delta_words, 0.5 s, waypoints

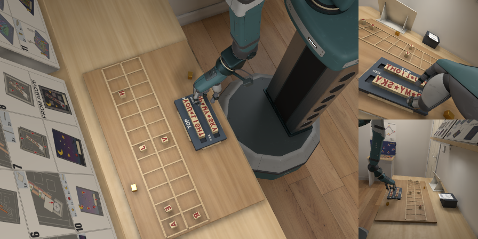R 113 1130 546, 5 98 -21, -98 0 -21, 17, tips 15 24 124, 15 69 126, 6 44 74. Base. Camera 1206, 2 92 39, 100 -2 0

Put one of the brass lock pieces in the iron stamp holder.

R left 36 down 7 away 106 tipaway 2 cw 15 open 1t500500500i500499500m500500500 B500500500
